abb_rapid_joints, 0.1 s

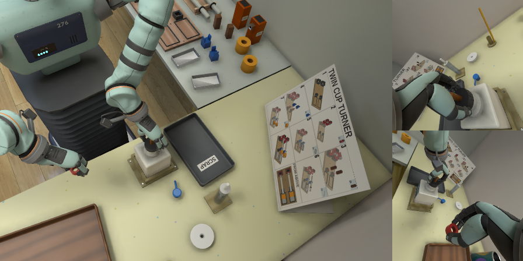R joints 108 76 -90 120 -105 53 -166, 484 -131 246, 0 0 -100, 72 69 0, 18, tips 13 23 104, 18 54 105, 3 52 105. L joints 136 35 -129 115 94 -65 148, 495 86 166, 0 0 -100, -92 -40 0, 38, tips 13 -14 105, 18 -64 105, 4 -64 105. Torso joints 218. Base. Camera 842 -105 973, -33 36 -87, 59 80 10
T_ROB_R: MoveAbsJ [108.0,76.1,-89.7,120.1,-105.0,52.5,-165.7], vmax, fine, tool0;
T_ROB_R: g_MoveTo 17.6;
T_ROB_R: Set_thumb [13.0,22.8,104.5];
T_ROB_R: Set_index [17.9,53.6,105.3];
T_ROB_R: Set_middle [3.4,52.2,104.9];
T_ROB_L: MoveAbsJ [136.5,34.8,-129.3,114.5,94.5,-64.7,148.5], vmax, fine, tool0;
T_ROB_L: g_MoveTo 37.6;
T_ROB_L: Set_thumb [12.6,-13.6,104.6];
T_ROB_L: Set_index [17.8,-63.6,105.5];
T_ROB_L: Set_middle [3.5,-64.1,105.3];
Set_torso [217.9];
Set_base [0.0,0.0,0.0];

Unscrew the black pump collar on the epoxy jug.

T_ROB_R: MoveAbsJ [108.0,76.1,-89.7,120.2,-105.1,52.5,-165.6], vmax, fine, tool0;
T_ROB_R: g_MoveTo 2.3;
T_ROB_R: Set_thumb [14.0,30.6,102.5];
T_ROB_R: Set_index [17.5,47.3,103.5];
T_ROB_R: Set_middle [2.8,49.4,104.2];
T_ROB_L: MoveAbsJ [139.0,25.7,-131.5,105.1,118.8,-72.6,160.3], vmax, fine, tool0;
T_ROB_L: g_MoveTo 23.1;
T_ROB_L: Set_thumb [14.1,-36.3,99.4];
T_ROB_L: Set_index [17.0,-49.4,102.3];
T_ROB_L: Set_middle [3.9,-55.6,103.0];
Set_base [-0.2,-0.1,0.0];
